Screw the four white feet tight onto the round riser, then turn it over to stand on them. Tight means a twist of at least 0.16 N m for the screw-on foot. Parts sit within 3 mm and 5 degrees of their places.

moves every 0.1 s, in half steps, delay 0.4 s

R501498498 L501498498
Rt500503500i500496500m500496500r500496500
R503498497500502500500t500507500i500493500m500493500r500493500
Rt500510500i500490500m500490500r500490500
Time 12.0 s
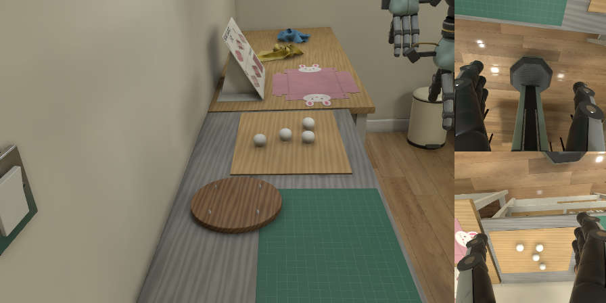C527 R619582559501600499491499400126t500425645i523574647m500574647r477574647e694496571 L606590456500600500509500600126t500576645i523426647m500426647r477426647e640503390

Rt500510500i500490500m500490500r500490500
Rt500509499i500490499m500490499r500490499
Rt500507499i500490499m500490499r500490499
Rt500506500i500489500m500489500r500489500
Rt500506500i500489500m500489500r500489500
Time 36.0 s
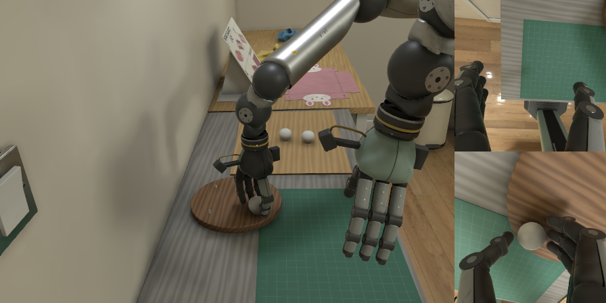C527 R508644459501600500464500593049t500466645i523532646m500533647r477532646e571537489 L540600380475597503511499599126t500576645i523426647m500426647r477426647e592507317

R503498503500504500500t500505500i500490500m500490500r500494500e496516501
R503496503500504500500t500505500i500496500m500499500r500495500e496516501
R504498501500504500500t500505500i500496500m500501500r500495500e499514496
R504498499500506500500t500501499i500501500m500498499r500500501
R502498501500524500500t500510497i500495499m500491498r500496499
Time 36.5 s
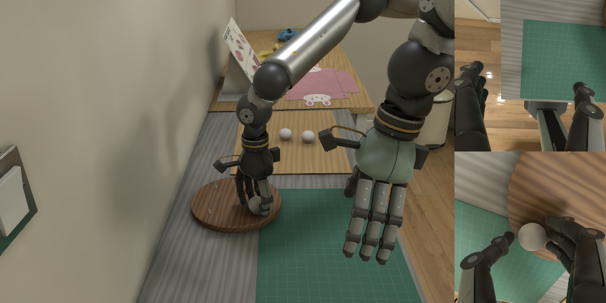C527 R508644459500600500465500594045t500468645i523530646m500531647r477530646e571537489 L540600380475597503511499599126t500576645i523426647m500426647r477426647e592507317

R501498502500548500500t500519493i500491497m500485496r500492497
R501500502498580501500t500525490i500487496m500482495r500488495
R501498502498604501500t500521491i500491497r500491497
R501500504500612500500t500520492i500494499m500479495
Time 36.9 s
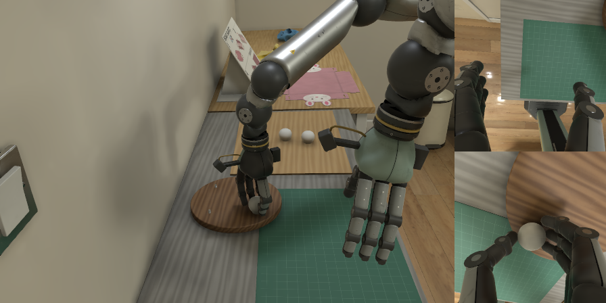C527 R508644459500600500468500595039t500473645i523524646m500530647r477524647e571539490 L540600380475597503511499599126t500576645i523426647m500426647r477426647e592507317

R501500504500614500500t500518494i500496500r500495500
R501500504498616501500t500517494i500497500m500480495r500496500
R501500504498618501500t500515495i500498500m500481496r500497500
R502500506498616501500t500514495m500485497
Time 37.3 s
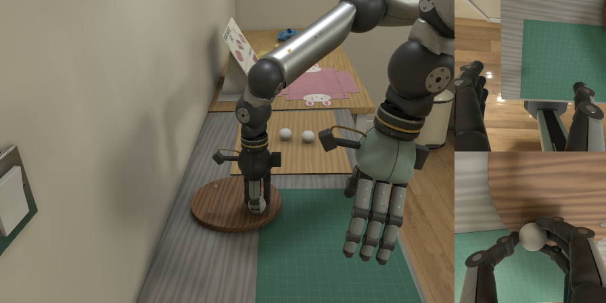C527 R507644459500600500523500597035t500477644i523516644m500529647r477518644e570543491 L540600380475597503511499599126t500576645i523426647m500426647r477426647e592507317

R502500506498612501500t500513496i500499500m500486497r500499499
R504500505498614501500t500511497m500484497r500499500e499510496
R504500505500616500500i500500499
R504500505498614501500t500510497i500501500r500499500e500502500
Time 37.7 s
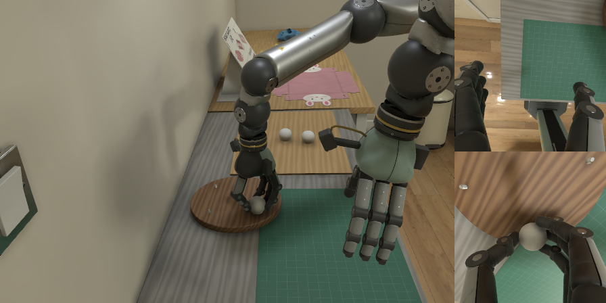C527 R507644459500600500584500555035t500477644i523516645m500529647r477518645e571549490 L540600380475597503511499599126t500576645i523426647m500426647r477426647e592507317

R506500505498610501500t500509497m500485497r500499500e500494506
R506500506500610500500
R506500505500610500500i500499500e501508498
R507500504501610502500t500508498
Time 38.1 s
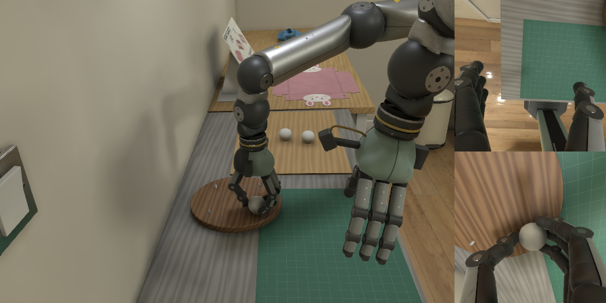C527 R507644460500600501592500461035t500477644i523517645m500529647r477519645e571552490 L540600380475597503511499599126t500576645i523426647m500426647r477426647e592507317

R507498504501608502500e502500506
R507500504498612501500e499496502
R507500502498610501500e498496499
R506498500500610500500t500508498e502498493
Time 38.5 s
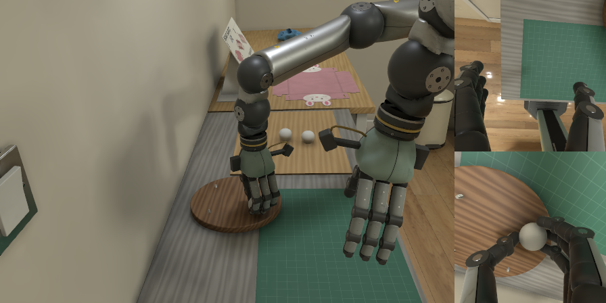C527 R507644461500600500543500410035t500477644i523517645m500530647r477519645e571552492 L540600380475597503511499599126t500576645i523426647m500426647r477426647e592507317

R506498500500608500500r500500499e502498493
R506498500498610501500t500507498i500499500m500486497e499496496
R506500500498614501500i500501500e499496496
R504500499498616501500e497500490
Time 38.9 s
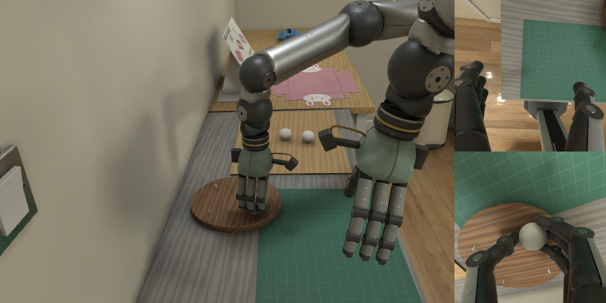C527 R508644460500600500454500411035t500476644i523517645m500529647r477519646e571551494 L540600380475597503511499599126t500576645i523426647m500426647r477426647e592506317

R503498497498616501500i500499500m500485497r500499500e499506490
R504498499500592500500t500509497i500497499m500484496r500498500
R504498501500544500500t500510497
hold
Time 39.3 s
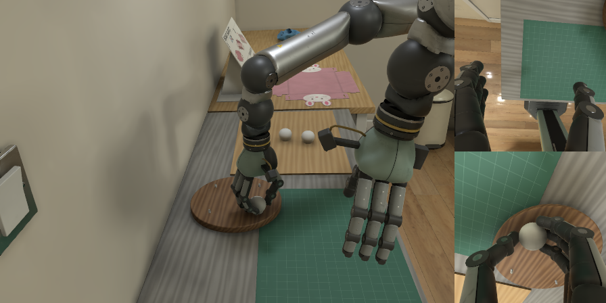C527 R509644460500600500407500464036t500476644i523517645m500530647r477519645e571550494 L540599380475597503511499599126t500576645i523426647m500426647r477426647e592506317

hold
R505498503500502500500t500507498i500499499m500488497r500499500
Rt500502499i500499500m500496499
Rt500499500i500501500m500501500r500501500
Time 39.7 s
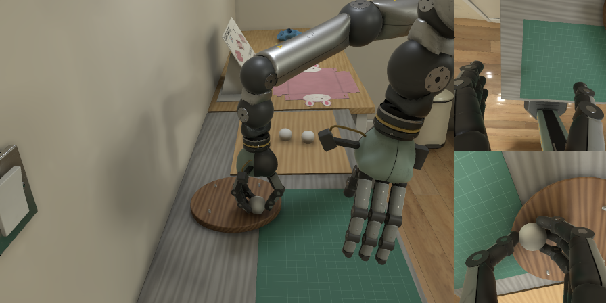C527 R509644459500600501407500536035t500476644i523517645m500529647r477519645e571551493 L540600380475597503511499599126t500576645i523426647m500426647r477426647e592506317

R504498501498494501500
R504498501500474500500t500499500i500501500m500501500r500501500
R502498501500452500500t500499500i500501500r500502500
R502498501500420500500t500497500i500503500m500503500r500504500
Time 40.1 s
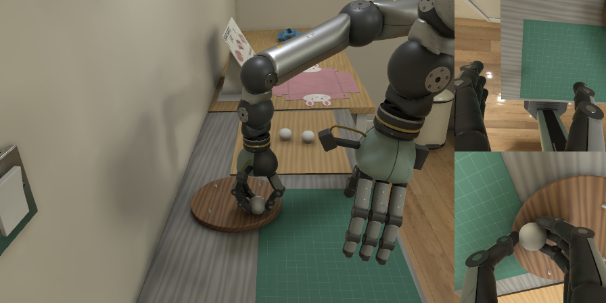C527 R509644459500600501407500537036t500476644i523517645m500530647r477519645e571551493 L540600380475597503511499599126t500576645i523426647m500426647r477426647e592506317

R501498502500396500500t500492500i500510500m500506499r500511500e501478489
R501498504501386502500t500490500i500512501r500511501
R500496506501382502500t500493500m500502499
R499496504500382500500t500497500i500506501m500499500
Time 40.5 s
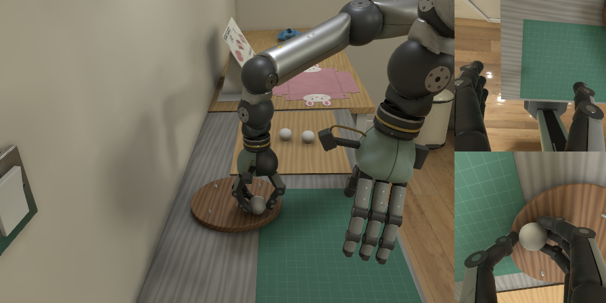C527 R509644459500600500402500518040t500474644i523519645m500532647r477520645e571550493 L540600380475597503511499599126t500576645i523426647m500426647r477426647e592506317

R501498502500380500500m500497500
R502500501500378500500m500497500e501472483
R501498502502384501500m500497500
R501496502502386501500
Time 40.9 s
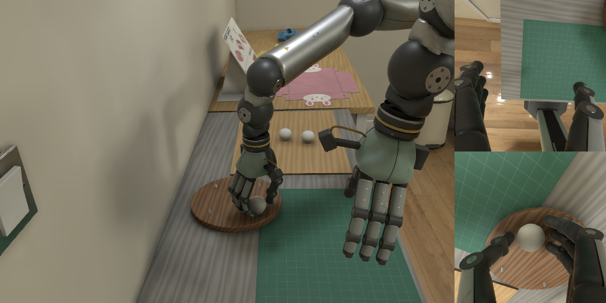C527 R508644460499600500414500449051t500467644i523528646m500537647r477530646e570545493 L540600380475597504511499599126t500576645i523426647m500426647r477426647e592507317

R502498501500384500500m500499500e501492489
R501498502500388500500e499502496
R502500501500386500500e500506492
R502498501500388500500e500508492
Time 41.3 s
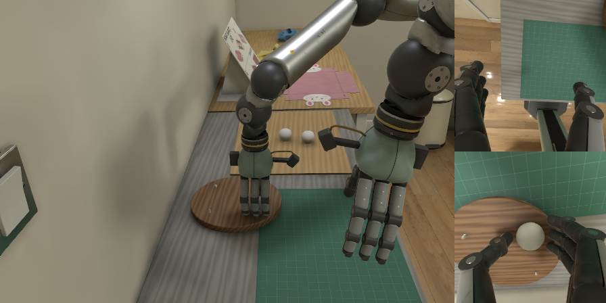C527 R508644460500600500497500400050t500466644i523532646m500534646r477532646e571538491 L540600380475597503511499599126t500576645i523426647m500426647r477426647e592507317

R502498501501386502500e501512496 L502498501
R502500501501386502500e501512496
R504498499502388499500e498504492
R504496499502386499500e498504492
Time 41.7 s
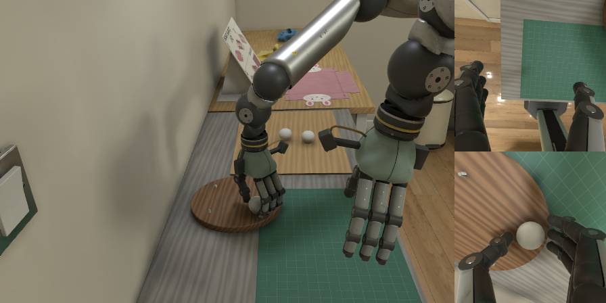C527 R508644460500600500573500432049t500466644i523532646m500533647r477532646e571537489 L540600380475597503511499599126t500576645i523426647m500426647r477426647e592507317

R504498499500386500500e500506492
R502500501500386500500e497508497
R502498501501386502500e499508498
R504498501501386502500e502504493
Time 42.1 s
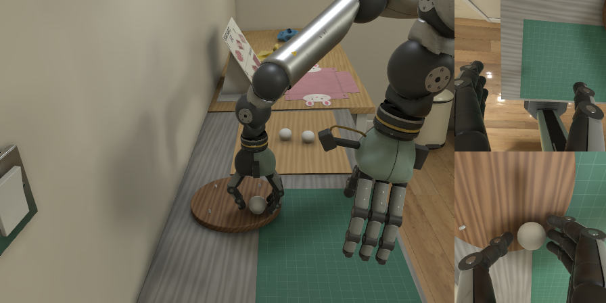C527 R507644460500600500600500510049t500466644i523532646m500533647r477532646e571537489 L540600380475597503511499599126t500576645i523426647m500426647r477426647e592507317

R505498503500386500500e501504496
R505498503500384500500e499504498
R505498503500386500500
R502496501501402502500
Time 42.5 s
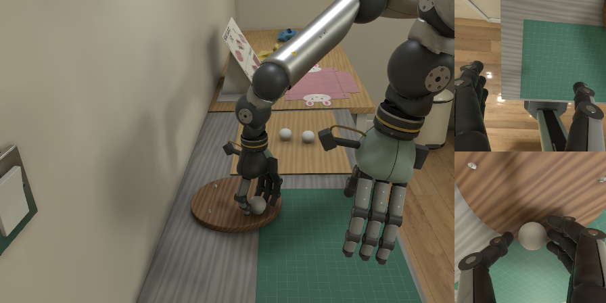C527 R507644459500600500558500581049t500466644i523532646m500533647r477532646e571538489 L540600380475597503511499599126t500576645i523426647m500426647r477426647e592506317

R504498501501442502500
R504498501
R502498501500498500500
hold
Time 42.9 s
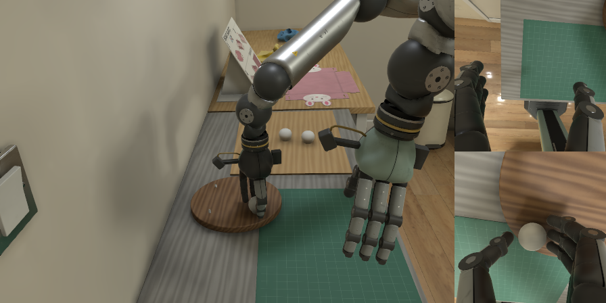C527 R508645459500600500487500599049t500466644i523532646m500533647r477532646e571536489 L540600380475597503511499599126t500576645i523426647m500426647r477426647e592507317

hold
R503498503500502500500t500502500i500498500m500498500r500498500
R503498503500504500500t500505500i500495500m500494500r500495500e499518496
Rt500509500i500491500m500491500r500491500
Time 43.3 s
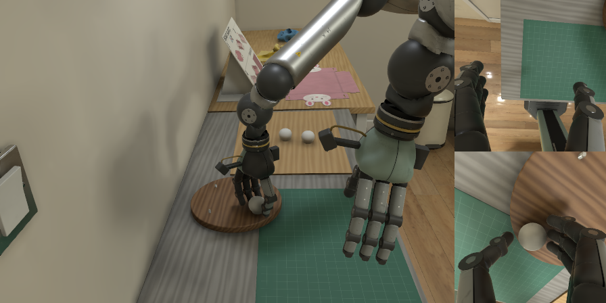C527 R508644459500600500453500588049t500466644i523532646m500533647r477532646e571534488 L540600380475597503511499599126t500576645i523426647m500426647r477426647e592507317

R504500501500504500500t500506500i500496500m500495500r500496500
Ri500496500m500501500r500496500
R504500501499506498500t500499500i500501500m500498499r500501500
R502498501499526498500t500509498i500495499m500492498r500495499
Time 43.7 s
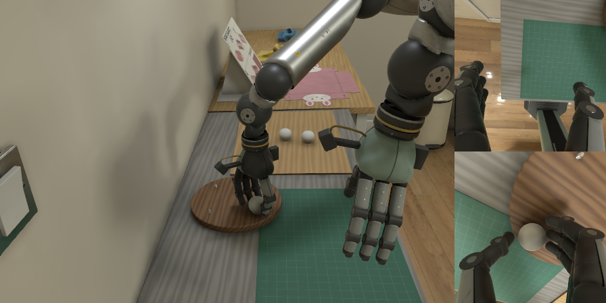C527 R508644459500600500454500589044t500468644i523529646m500530647r477529646e571535489 L540600380475597503511499599126t500576645i523426647m500426647r477426647e592507317

R501498502498550501500t500519494i500490498m500486497r500490498
R501498502498580501500t500526489i500487496m500483495r500486496
R501498504500604500500t500523491i500490497m500482496r500490497
R501500504500618500500i500494498m500480495r500490497
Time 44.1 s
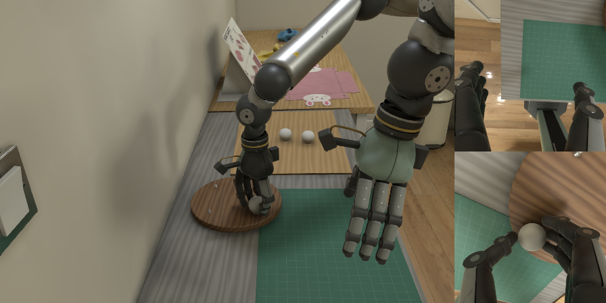C527 R508644459500600500457500590040t500472645i523525646m500530647r477525646e571536489 L540600380475597503511499599126t500576645i523426647m500426647r477426647e592507317

R501500504500620500500t500519493i500498500
R501498504500620500500t500517494i500501501m500481496r500491498
R501498504498618501500t500515495i500503502r500492498
R501498504498620501500t500514495m500482496
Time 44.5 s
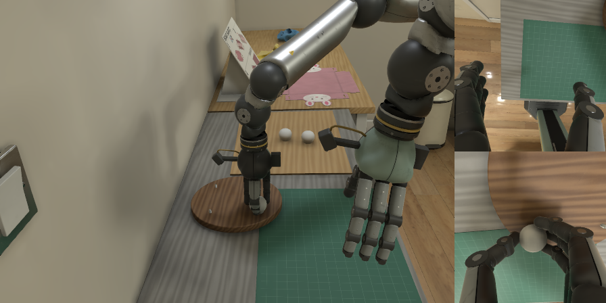C527 R507645459500600500522500598035t500477643i523514643m500530647r477521645e571540490 L540600380475597503511499599126t500576645i523426647m500426647r477426647e592507317

R502500506500618500500t500513496m500483496r500493498
R502498506500620500500t500512496i500501500
R504498507498620501500t500511497m500485497r500494499
R504500507498618501500i500501500r500495499
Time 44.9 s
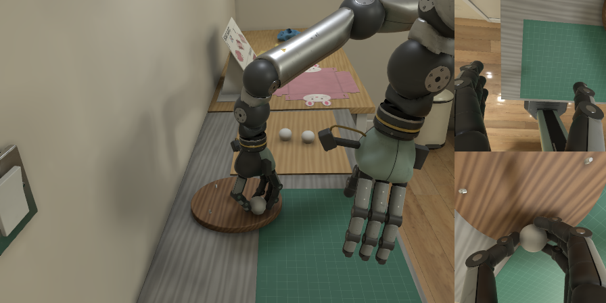C527 R507645460500600500590500544035t500477644i523514644m500530647r477521646e571546491 L540600380475597503511499599126t500576645i523426647m500426647r477426647e592507317

R506498506500620500500t500511497
R508500506500618500500t500510497
R508500506500620500500i500501500m500486497
R508498506500620500500t500509497
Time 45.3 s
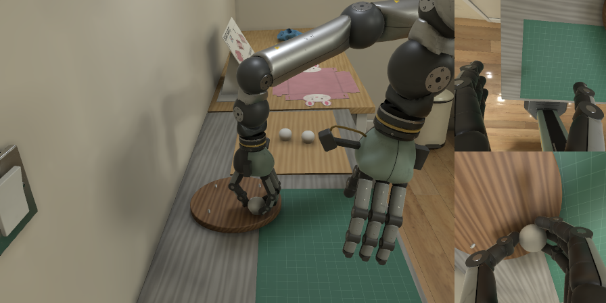C527 R507645460500600500590500457035t500477644i523516644m500530647r477521646e571552491 L540600380475597503511499599126t500576645i523426647m500426647r477426647e592507317

R508498506500622500500
R507500504500620500500
R509498501500620500500e501504496
R508498500498620501500e498498501
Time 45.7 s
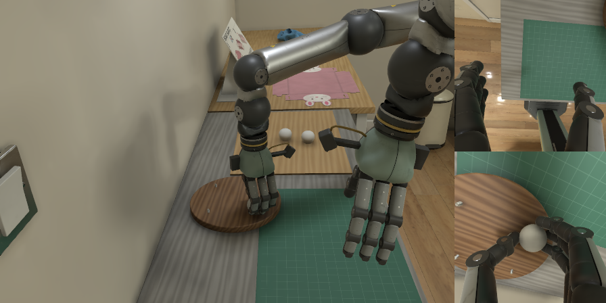C527 R508645461500600500524500403036t500477644i523516645m500530647r477521646e571555492 L540600380475597503511499599126t500576645i523426647m500426647r477426647e592507317

R506498498498618501500e499498496
R506498498500620500500
R506498498500618500500e501500489
R506498498498620501500
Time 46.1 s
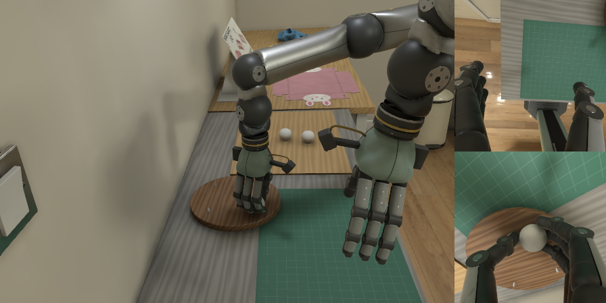C527 R508645461500600500439501421036t500477644i523517645m500530647r477521646e571558493 L540600380475597503511499599126t500576645i523426647m500426647r477426647e592507317

R506498498498612501500e498500492
R506498498500572500500
R504498501500526500500
R504498501t500507498i500501501m500487497r500496499
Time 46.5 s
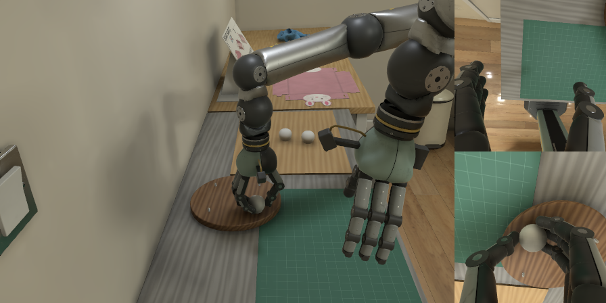C527 R508645460500600500401500487036t500477644i523517645m500530647r477521646e571558493 L540600380475597503511499599126t500576645i523426647m500426647r477426647e592507317

Rt500505499i500502501m500488498r500497499
Rt500504499m500491498r500498499
Rt500502500i500500499m500497500r500499500
R504498501500502500500t500500499i500499499m500501500r500501500
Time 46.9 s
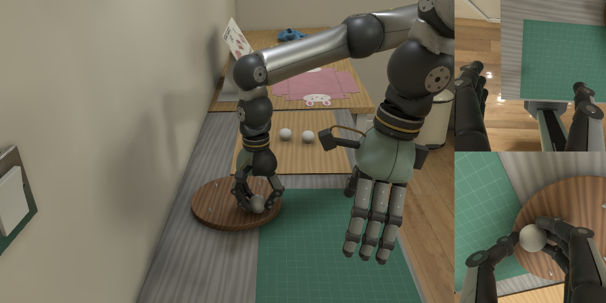C527 R509645460500600500408500539036t500477644i523517645m500530647r477521646e571558493 L540600380475597503511499599126t500576645i523426647m500426647r477426647e592507317

Rt500499500i500500499
R504500501500494500500i500501500m500501500r500501500
R504498501501474502500t500499500i500502500r500501500
R504498501501450502500t500497500i500503501m500503500r500503500e498482501
R503498503500422500500t500493500i500510501m500506499r500509500e497466497
R502496506500398500500t500492500i500512501m500505499r500511499
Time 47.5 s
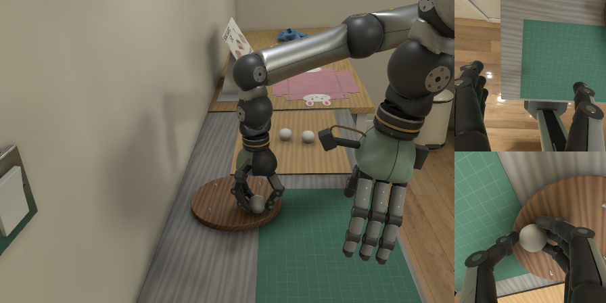C527 R509645460501600500408500540039t500475644i523518644m500532647r477523646e571558492 L540600380475597503511499599126t500576645i523426647m500426647r477426647e592507317

R502496508500384500500i500510501m500502499r500507500
R502496508500382500500i500506501m500499500e501478496
R502498506500384500500i500503501m500498500r500500501e499474490
R502498506500384500500m500497500
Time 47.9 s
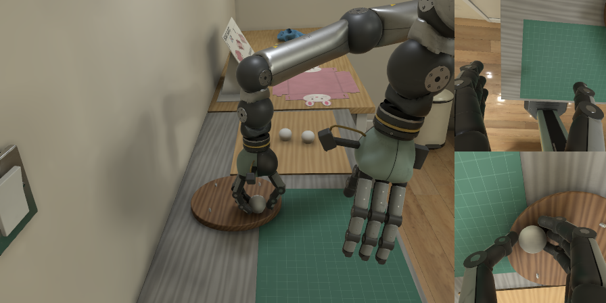C527 R509645460500600500401500514042t500473644i523520645m500533647r477525646e571554493 L540600380475597503511499599126t500576645i523426647m500426647r477426647e592507317

R501498504500382500500i500501500m500497500r500499500
R501498504501384502500i500501500
R501498504501386502500
R502498501500384500500
